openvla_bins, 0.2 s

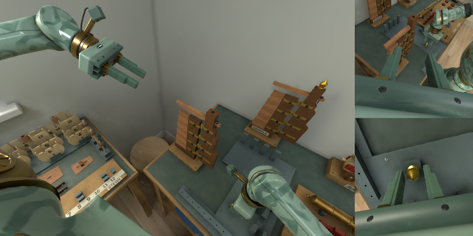R 205 300 518, -7 66 75, 68 -52 52, 32. L -106 -106 398, 85 49 22, -22 69 -69, 41. Base. Camera 608, 0 -70 -71

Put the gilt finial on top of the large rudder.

128 128 128 128 128 128 0 128 128 128 128 128 128 95 128 128 128
